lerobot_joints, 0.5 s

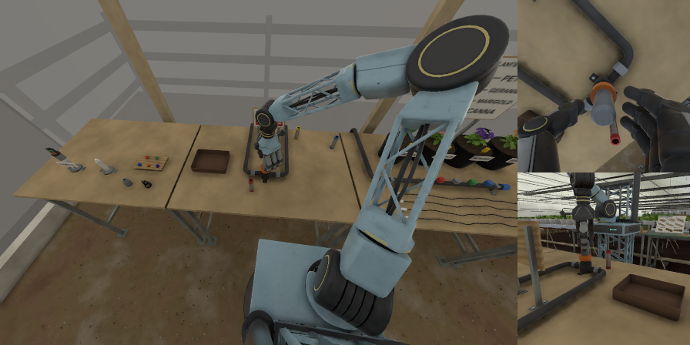R joints 22 42 62 116 -49 53 -153, 579 248 137, 0 0 -100, -76 -65 0, 65, tips 0 -45 176, 30 42 178, 0 43 178, -30 43 178. Torso joints 495. Camera 12 213 817, 58 8 -81, 13 -99 0
{"j1.pos": 21.6, "j2.pos": 42.3, "j3.pos": 62.1, "j4.pos": 116.0, "j5.pos": -48.5, "j6.pos": 52.5, "j7.pos": -153.2, "grip.pos": 43, "thumb_x.pos": 0.0, "thumb_y.pos": -45.4, "thumb_z.pos": 175.6, "index_x.pos": 30.3, "index_y.pos": 41.9, "index_z.pos": 177.6, "middle_x.pos": 0.0, "middle_y.pos": 43.0, "middle_z.pos": 178.1, "ring_x.pos": -30.3, "ring_y.pos": 42.7, "ring_z.pos": 178.3, "t1.pos": 495.3}

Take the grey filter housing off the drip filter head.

{"j1.pos": 21.6, "j2.pos": 42.3, "j3.pos": 62.3, "j4.pos": 115.5, "j5.pos": -48.1, "j6.pos": 53.1, "j7.pos": -153.6, "grip.pos": 40, "thumb_x.pos": 0.0, "thumb_y.pos": -41.4, "thumb_z.pos": 175.6, "index_x.pos": 30.3, "index_y.pos": 37.9, "index_z.pos": 177.6, "middle_x.pos": 0.0, "middle_y.pos": 39.0, "middle_z.pos": 178.1, "ring_x.pos": -30.3, "ring_y.pos": 38.7, "ring_z.pos": 178.3, "t1.pos": 495.2}
